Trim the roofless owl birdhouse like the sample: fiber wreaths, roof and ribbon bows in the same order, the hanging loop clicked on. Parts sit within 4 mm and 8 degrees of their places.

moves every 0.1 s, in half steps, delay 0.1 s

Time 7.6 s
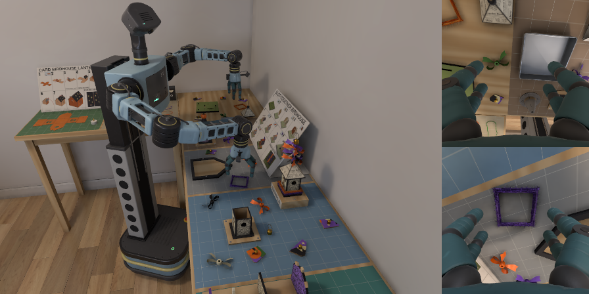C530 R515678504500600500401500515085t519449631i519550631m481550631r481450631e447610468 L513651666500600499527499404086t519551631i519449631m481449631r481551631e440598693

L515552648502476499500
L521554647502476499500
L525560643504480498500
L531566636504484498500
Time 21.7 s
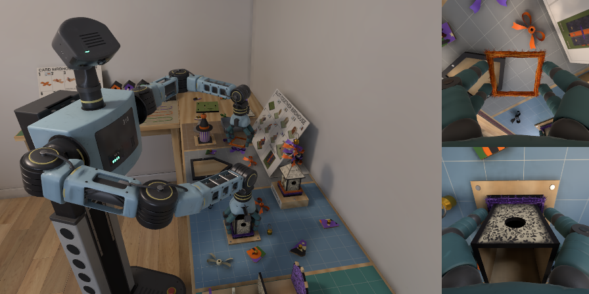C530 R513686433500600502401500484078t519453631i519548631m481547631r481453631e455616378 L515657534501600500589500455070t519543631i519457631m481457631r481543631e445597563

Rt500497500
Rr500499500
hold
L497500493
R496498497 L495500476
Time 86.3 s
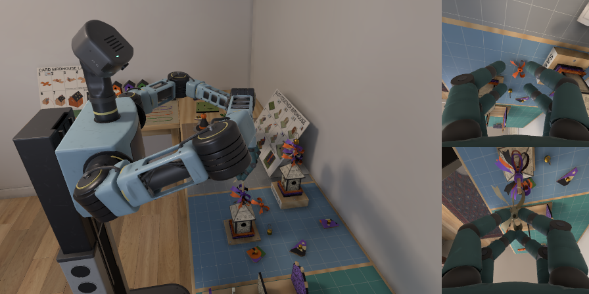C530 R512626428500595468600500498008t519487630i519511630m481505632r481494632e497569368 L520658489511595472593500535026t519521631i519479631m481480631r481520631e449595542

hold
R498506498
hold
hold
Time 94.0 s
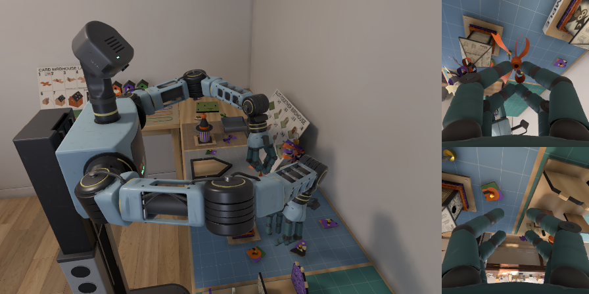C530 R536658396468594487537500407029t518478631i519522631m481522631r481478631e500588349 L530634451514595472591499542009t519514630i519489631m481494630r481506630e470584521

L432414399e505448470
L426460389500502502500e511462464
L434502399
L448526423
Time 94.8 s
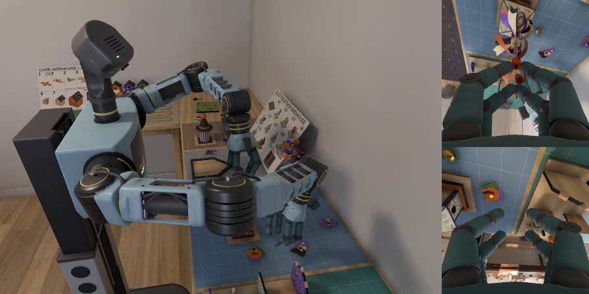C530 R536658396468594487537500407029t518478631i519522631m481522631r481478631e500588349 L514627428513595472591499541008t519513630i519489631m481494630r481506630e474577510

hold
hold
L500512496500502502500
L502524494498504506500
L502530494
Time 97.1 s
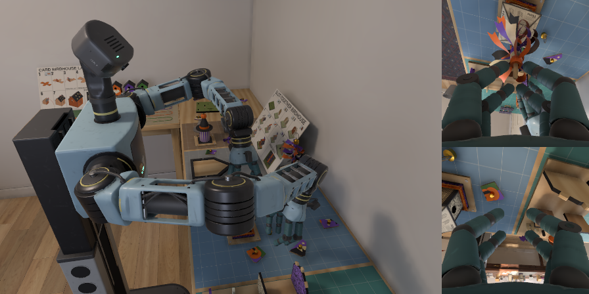C530 R536658396468594487537500407029t518478631i519522631m481522631r481478631e500588349 L515639428510595470592503539023t519520631i519482632m481487631r481513631e475583511

Li500499500m500495500r500505500
hold
L498500496
L498490496
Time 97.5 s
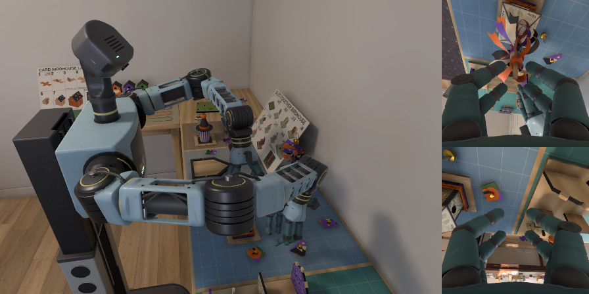C530 R536658396468594487537500407029t518478631i519522631m481522631r481478631e500588349 L515639428510595470592503539025t519521631i519479631m481480631r481520631e475583511

L498472496
L492458516
L479454548
L466462589500494500500
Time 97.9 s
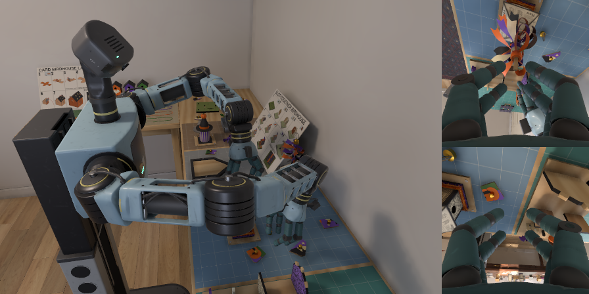C530 R537658396468594487537500407029t518478631i519522631m481522631r481478631e500588349 L514633431510595470592503539025t519521631i519480631m481480631r481520631e474581513

L456476623500486500500
L455492643500472502500
L455502651502460502500e382512622
L461508655502448502500e372516609
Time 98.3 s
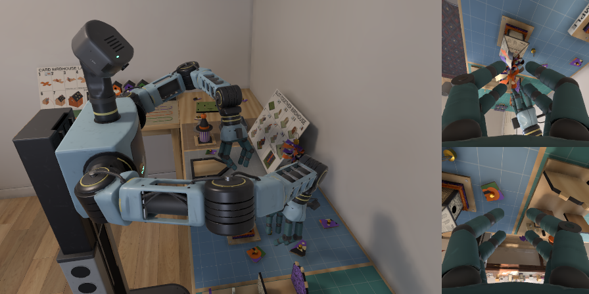C530 R536657396468594487537500407029t518478631i519522631m481522631r481478631e500588349 L507630454514595471586503551025t519521631i519480631m481480631r481520631e459581532

L465512655502438502500e364522597
L469516657502432502500e360532583
L471522659502428502500e359538567
L473524661502426502500
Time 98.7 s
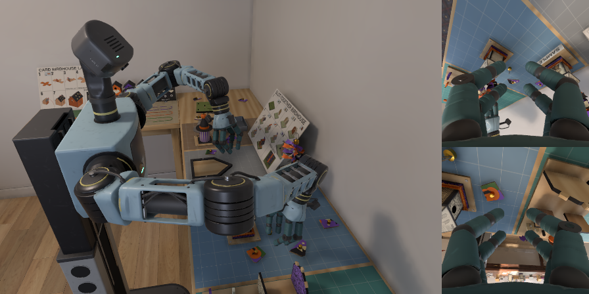C530 R536658396468594487537500407029t518478631i519522631m481522631r481478631e500588349 L502632481524595478561503579025t519521631i519480631m481480631r481520631e438585547

L477528662504426502500
L479530662504426502500
L483534662504426500500
L485538662504426500500
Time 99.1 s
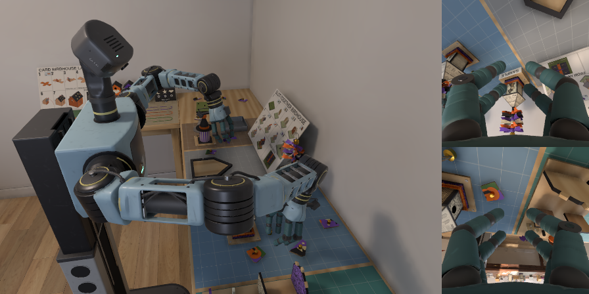C530 R536658396468594487537500407029t518478631i519522631m481522631r481478631e500588349 L499636509530595490523503597025t519521631i519480631m481480631r481520631e418593552

L487542662504426500500
L489548660502426502500
L493552660502424502500
L495558658502424502500
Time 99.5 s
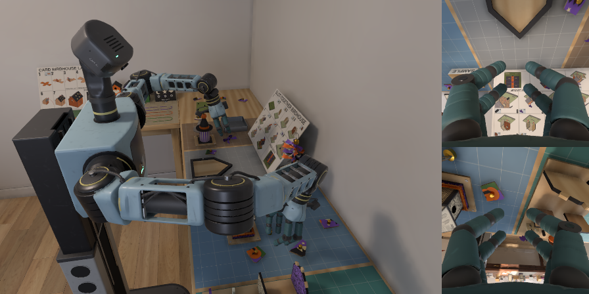C530 R536657396468594487537500407029t518478631i519522631m481522631r481478631e500588349 L498644537531595503480503598025t519521631i519480631m481480631r481520631e407596551

L499562656504424502500
L501566652504426500500
L503572648504430500500
L507578644504436500500
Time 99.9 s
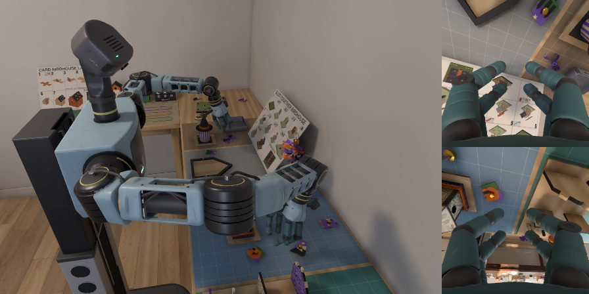C530 R536658396469594487537500407029t518478631i519522631m481522631r481478631e500588349 L498655563525595516442502581025t519521631i519480631m481480631r481520631e408597551

L511584640504446500500
Re502500514 L515586630504458500500e572502501
L516584618504472500500
L514572598504484500500
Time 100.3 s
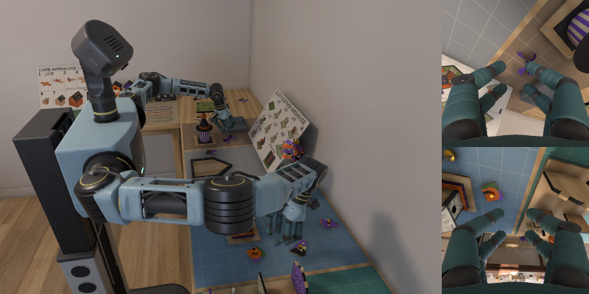C530 R536658396469594487537499407029t518478631i519522631m481522631r481478631e500588349 L501669586519596522422501563025t519521631i519480631m481480631r481520631e419598552

L511558576504492498500
L507540550
L504522524
hold
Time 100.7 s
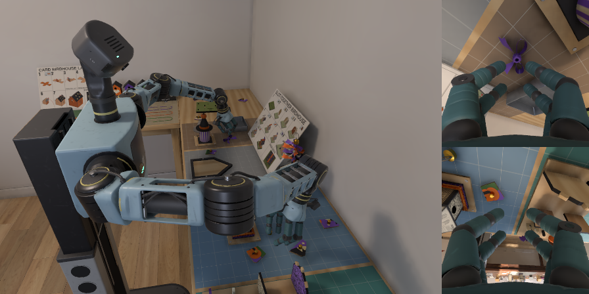C530 R536658396469594487537500407029t518478631i519522631m481522631r481478631e500588349 L503677597519595523420501560025t519521631i519480631m481480631r481520631e427599550

L498502498
hold
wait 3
L494498494
hold
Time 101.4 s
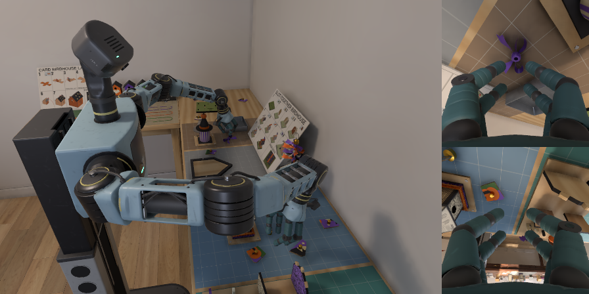C530 R536658396468594487537500407029t518478631i519522631m481522631r481478631e500588349 L503678597519595524420501560025t519521631i519480631m481480631r481520631e427599550

hold
hold
hold
L504510504500500502500
L510520512
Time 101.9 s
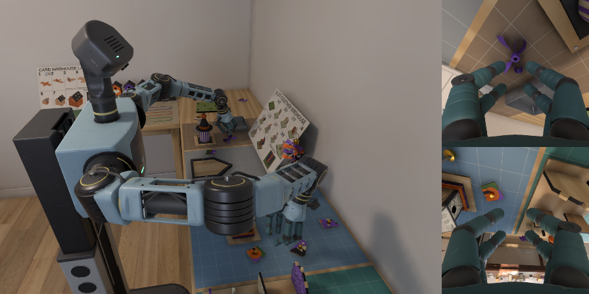C530 R536657396468594487537500407029t518478631i519522631m481522631r481478631e500588349 L503678597519595524420501560025t519521631i519480631m481480631r481520631e427599550

L514536516502502502500
L512546512t500496500i500506499m500504500r500496500
L506544506i500506499
L500534500t500496500i500505500m500504500r500496500
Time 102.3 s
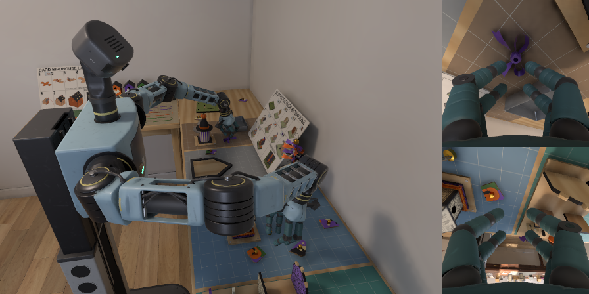C530 R536658396468594487537500407029t518478631i519522631m481522631r481478631e500588349 L506685600518595524421500561019t519518631i519483631m481482631r481518631e435603548

L496520496t500496500i500504500m500504500r500496500
Lt500496500i500504500m500504500r500496500
L496502494500500500500t500501500i500499500m500504500r500496500
Li500499500m500504500r500496500
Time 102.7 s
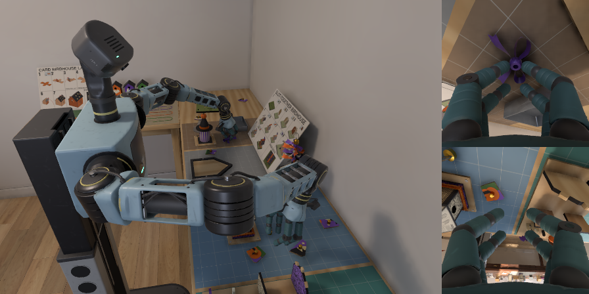C530 R536657396469594487537500407029t518478631i519522631m481522631r481478631e500588349 L506687601518595524421500561014t518516631i519485631m481486631r481514631e436604548

Lm500504500r500496500
Lm500504500r500496500
Lm500504500r500496500
Lm500504500r500496500
Lm500504500r500496500
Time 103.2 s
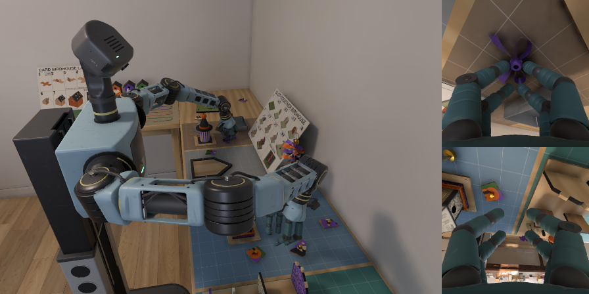C530 R536658396468594487537500407029t518478631i519522631m481522631r481478631e500588349 L506688601518595524421500561017t519517631i519485631m481493631r481507631e436604548

Li500502500m500501500r500499500
Lt500496499i500507498m500505498r500495498
L496498494
hold
Lm500505498r500495498
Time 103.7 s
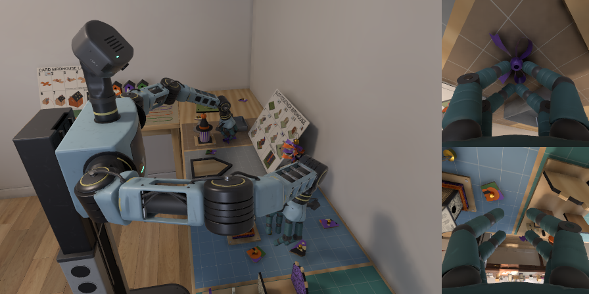C530 R536658396468594487537500407029t518478631i519522631m481522631r481478631e500588349 L506688601518595524421500561013t519516631i519487631m481494631r481506631e436604548

Lt500496499i500506498
hold
Lm500506497r500494497
Li500506498
L496494492t500496499i500507498r500493497
L496478488m500506497
L498456478m500507497
L499428454500504500500t500495498i500507497r500493497
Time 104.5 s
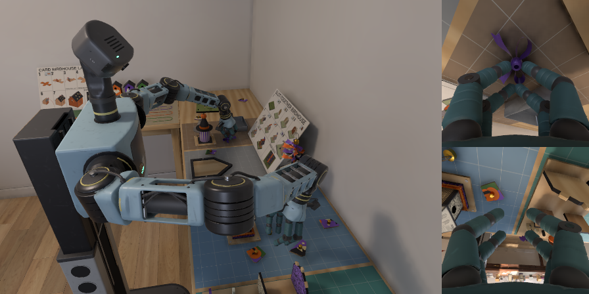C530 R536658396468594487537500407029t518478631i519522631m481522631r481478631e500588349 L506685600518595524421500561012t518515631i519488631m481494630r481506630e434602548

L501408428500508500500r500492497
L504396402500520500500t500494498i500509496m500509496r500491496
L506392382500532500500t500494498i500510496m500510495r500490495
L507396370500548502500t500493498i500511496m500511495r500489495
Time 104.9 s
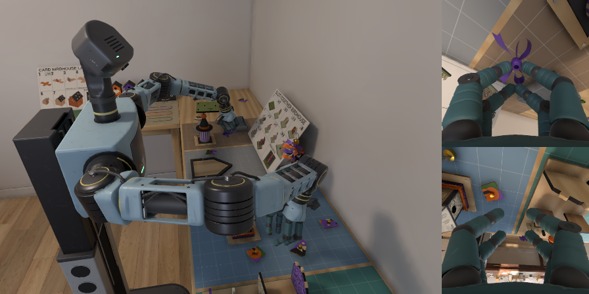C530 R536658396468594487537500407029t518478631i519522631m481522631r481478631e500588349 L507668586521595523427500568011t518515630i519488630m481494630r481506630e423597551

L509400360500560502500i500511495m500512494r500488494
L509408354500570502500
L511414350498578500500
L509420346498580502500i500511496
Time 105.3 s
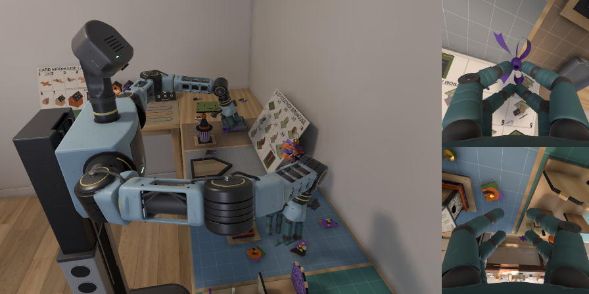C530 R536658396468594487537500407029t518478631i519522631m481522631r481478631e500588349 L509652562528595515457499590009t518514630i519489630m481494630r481506630e417596552

L509424342498582502500
Re502496514 L507430338498582502500e518478498
L507434336498582500500
L507438334498582500500
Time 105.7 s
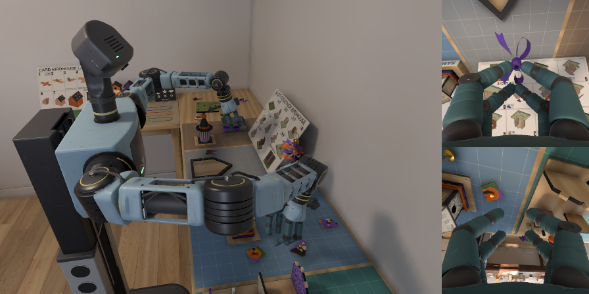C530 R536657396468594487537500407029t518478631i519522631m481522631r481478631e500588349 L511639535531595500503499600009t518514630i519489630m481494630r481506630e420592551

L505444332500584500500
L505450330500584502500
L503454328498584502500
L503458328498582502500e576464475
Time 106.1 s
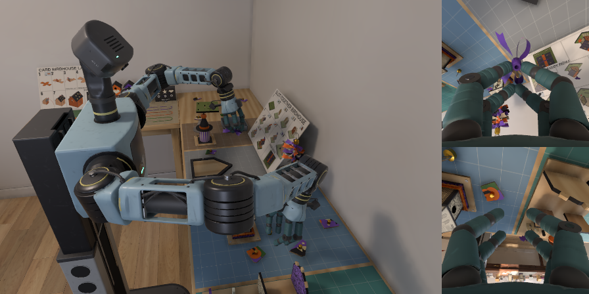C530 R536657396468594487537500407029t518478631i519522631m481522631r481478631e500588349 L512630507527595487548498587009t518514630i519489630m481494630r481506630e430587549

L501462328498582500500e581460464
L501466328498582500500
L501472328498582500500
L501478328498580500500
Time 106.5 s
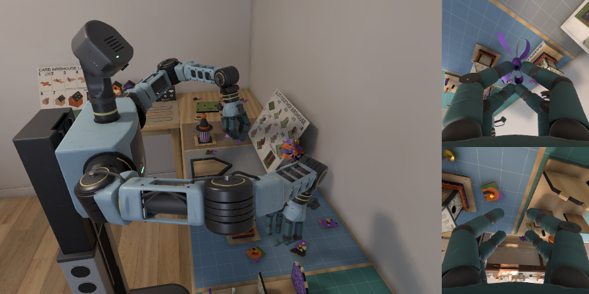C530 R536658396469594487537499407029t518478631i519522631m481522631r481478631e500588349 L512624479518595476583498556008t518514630i519489630m481494630r481506630e447580541

L501484328498576500500
L501492328498564500500
L501498328496552500500e584484406
L501510336496536500500e574490405
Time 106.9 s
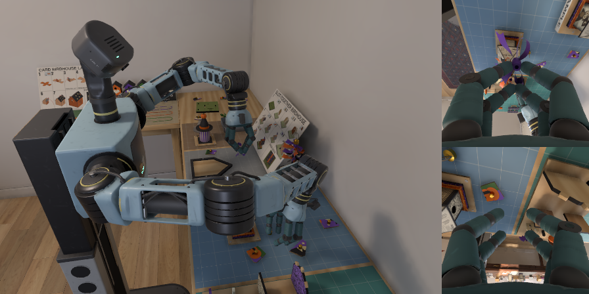C530 R536658396468594487537499407029t518478631i519522631m481522631r481478631e500588349 L512622451507596471598499520008t518514630i519490630m481494630r481506630e464577526

L503518350498524500500
L502528384498512500500
L502532420
L499526458
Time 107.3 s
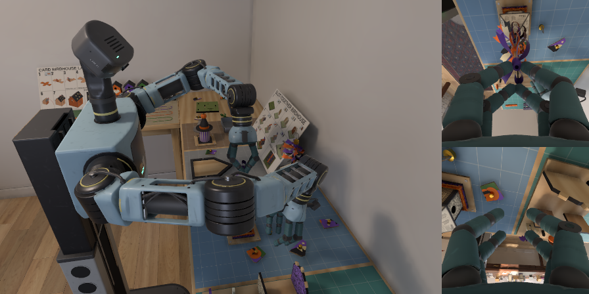C530 R537658396468594487537500407029t518478631i519522631m481522631r481478631e500588349 L513625430503595470600499509008t518514630i519490630m481494630r481506630e473576511

L500516480
hold
hold
hold
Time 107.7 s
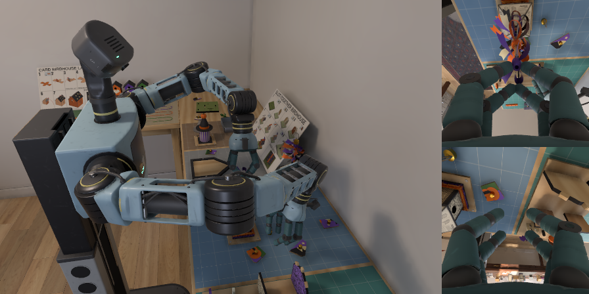C530 R536657396468594487537500407029t518478631i519522631m481522631r481478631e500588349 L513627428504595469600499509008t518514630i519490630m481494630r481506630e474577509

hold
hold
L500502498
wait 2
L500514498500498502500
L500526498500496504500t500493497i500509496
L500534498
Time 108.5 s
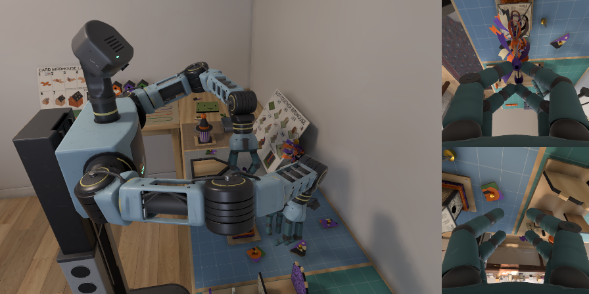C530 R536657396468594487537500407029t518478631i519522631m481522631r481478631e500588349 L513628428503595469600500510008t518514630i519490630m481494630r481506630e475578509

L500536498500496502500
L498536498
L498534498
L498524498
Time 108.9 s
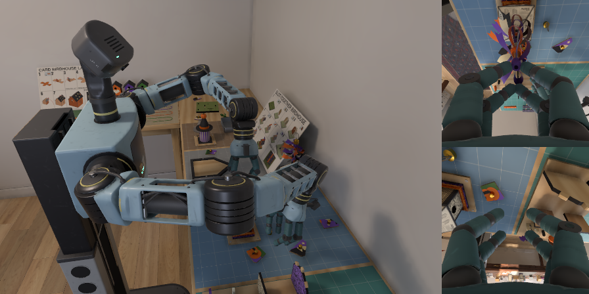C530 R536658396468594487537500407029t518478631i519522631m481522631r481478631e500588349 L513634428502595469599501512009t518514630i519488630m481494630r481506630e475580510

hold
hold
hold
L498500496t500495498i500509496m500509496r500491496
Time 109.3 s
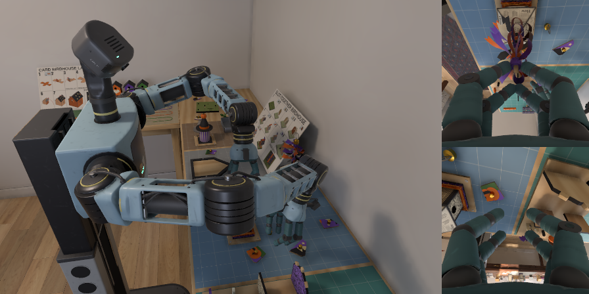C530 R536658396468594487537500407029t518478631i519522631m481522631r481478631e500588349 L513636428502595469599501512011t518514630i519487631m481494630r481506630e475581510

R498504500 Lt500498500i500503499m500503499r500497499
R498516514500504500500 Lt500501500i500499500m500499500r500501500
R501532534500510500500 L498496496t500503500i500497500m500497500r500503500
R501548572502532500500 L498484498t500505500i500495500m500495500r500505500
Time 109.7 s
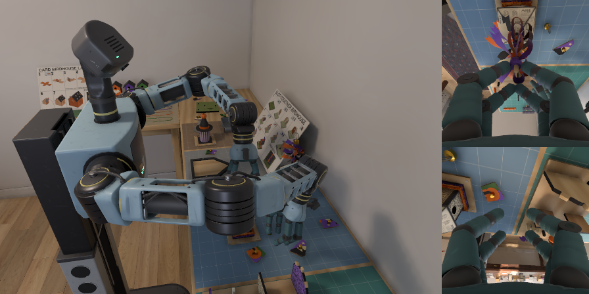C530 R536659397468594487536500407029t518478631i519522631m481522631r481478631e501589352 L513636428503595469599501512014t518516630i519485631m481493631r481507631e475581510

R504558606502554500500 L496468504t500508500i500493500m500488500r500512500
R505558630502570498500 L491458532504500500500t500505500i500496500r500512500
R505554634502570498500 L483458566506500500500t500500501
R502544612502554498500 L474468599514500502500m500496500
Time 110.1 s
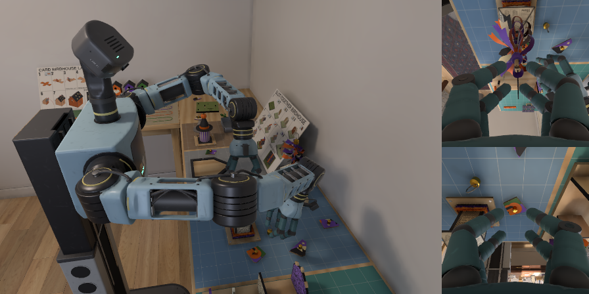C530 R538668415466594497507500400029t518478631i519522631m481522631r481478631e503597366 L513631431503595470599501512027t518523630i519480631m481483631r481518631e473578513

R500534582502532498500 L470478619520498502500
R499522546 L469488629526498503500
R498512518502506498500 L469496633528498503500e435488573
L467500633530498505500m500499500
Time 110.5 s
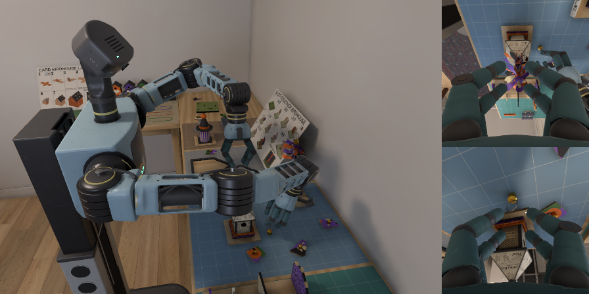C530 R538673429466594504488500401029t518478631i519522631m481522631r481478631e502601375 L508627452503598481599500513024t518520631i519480631m481480631r481520631e464576525

L467502633530498505500
L468504625526498503500
L472506615520498504500
L476506590514498502500
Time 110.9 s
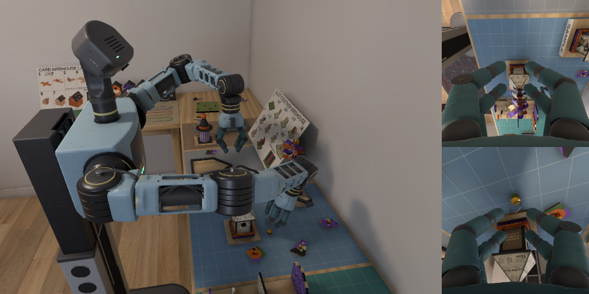C530 R538674429467594505487501401029t518478631i519522631m481522631r481478631e502601375 L503627474501600495599500514024t518520631i519480631m481479631r481520631e454576535

L483506566
L489504536
hold
hold
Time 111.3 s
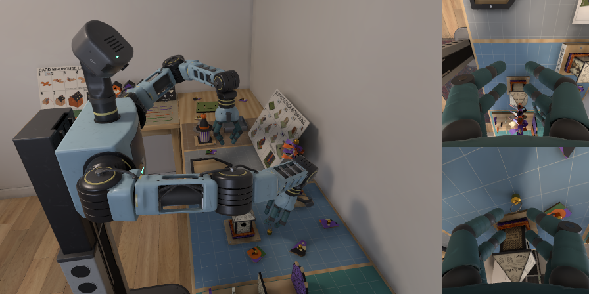C530 R538673429467594505487501401029t518478631i519522631m481522631r481478631e502601375 L500628486500600500599500515024t518520631i519480631m481479631r481520631e448578539

hold
hold
R482514498500496500500
R470528501500494502500
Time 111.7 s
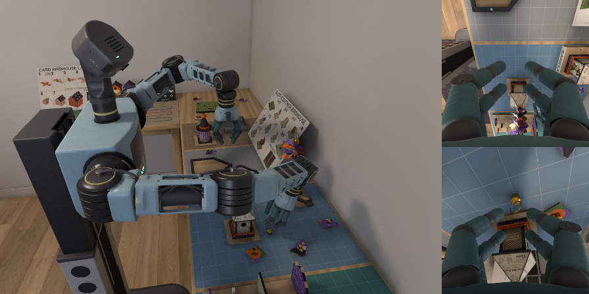C530 R538674429467594505487501401029t518478631i519522631m481522631r481478631e502601374 L500628486500600500599500515024t518520631i519480631m481479631r481520631e448578539

R468552501498494502500
R476568498e493530526
R486564498500498500500e493528530
R492550498t500506500i500495500m500494500r500504500
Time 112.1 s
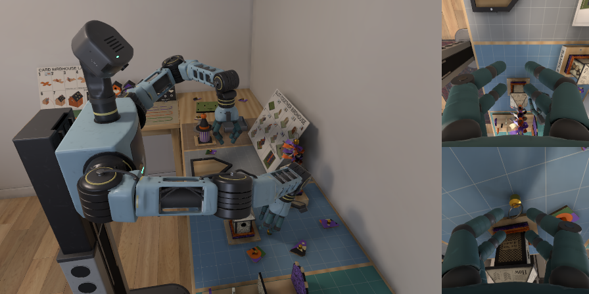C530 R534684430465594503490500400029t518478631i519522631m481522631r481478631e502606375 L500628486500600500599500515024t518520631i519480631m481479631r481520631e448578539

R496528496
R496516496t500506500i500495500r500504500
Rt500506500i500495500m500494500r500504500
Rt500506500i500495500m500495500r500504500
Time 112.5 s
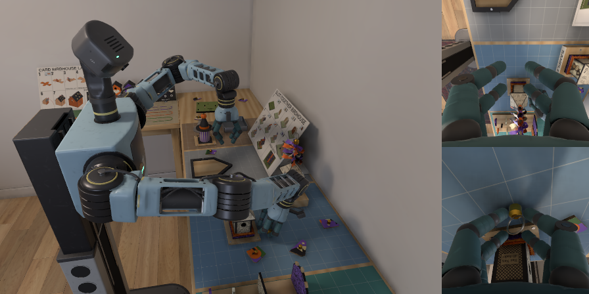C530 R533687430465594503490500400016t518485632i519517631m481516631r481482631e501607376 L500628486500600500599500515024t518520631i519480631m481479631r481520631e448578539

Rt500501500i500498500m500494500r500504501
Rt500500499i500500499m500494499r500504500
Ri500500499m500494500r500505500
Rm500495500r500505500
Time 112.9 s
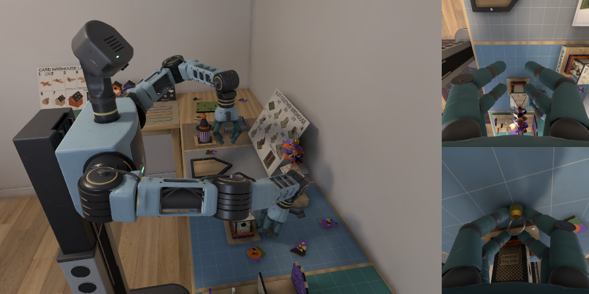C530 R533687430466594503490500400016t518485631i519517631m481509631r481487631e501607376 L500628486500600500599500515024t518520631i519480631m481479631r481520631e448578539

Rm500495500r500505500
R498500498r500505500
Rr500505500
Rr500501500
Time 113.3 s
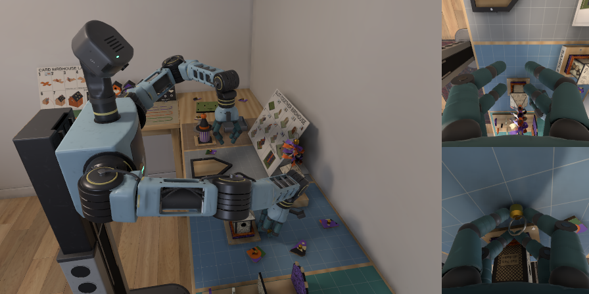C530 R533687430466594503490500400016t518485631i519518631m481506631r481492631e501607376 L500628486500600500599500515024t518520631i519480631m481479631r481520631e448578539

Rt500504499i500494498m500494497r500505497
Rt500507497i500489496m500489494r500510494
Rt500509496i500487495m500487493r500513493
Rt500508497
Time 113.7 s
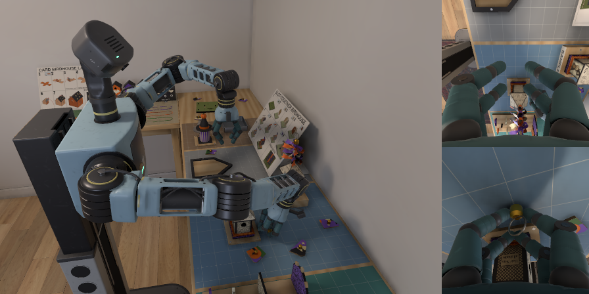C530 R533687430466594503490500400013t518487630i519516630m481504630r481493630e501607377 L500628486500600500599500515024t518520631i519480631m481479631r481520631e448578539

Rr500512495
hold
hold
R502480496
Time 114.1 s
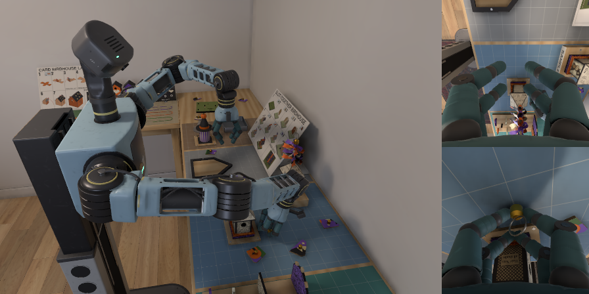C530 R533687430466594503490500400013t518487630i519516630m481504630r481493631e501607377 L500628486500600500599500515024t518520631i519480631m481479631r481520631e448578539

R506458496
R514426496500502500500
R520402496500506500500
R524378494498514500500
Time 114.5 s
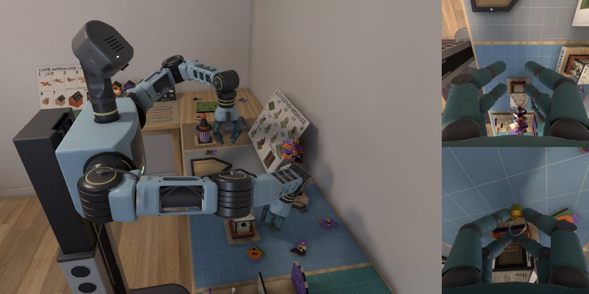C530 R536677430466594504489500401013t518487630i519516630m481504630r481493631e502602375 L500628486500600500599500515024t518520631i519480631m481479631r481520631e448578539

R520362496498520500500
R510354498498524502500
R498352498498526502500
R478354502496526502500
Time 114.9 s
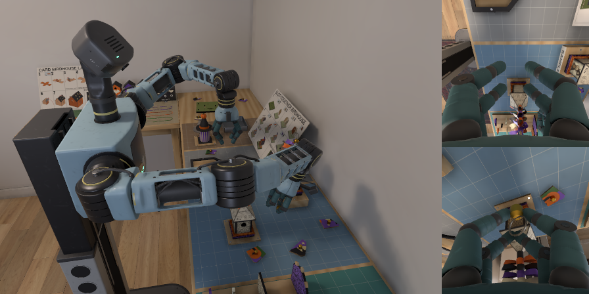C530 R539653430467594507476499403013t518487630i519516630m481504630r481493631e503590371 L500628486500600500599500515024t518520631i519480631m481479631r481520631e448578539

R458360505496528502500e488420482
R426378509496526504500e481422468
R400400510498526504500e479428456
R384434510498522504500e479444454
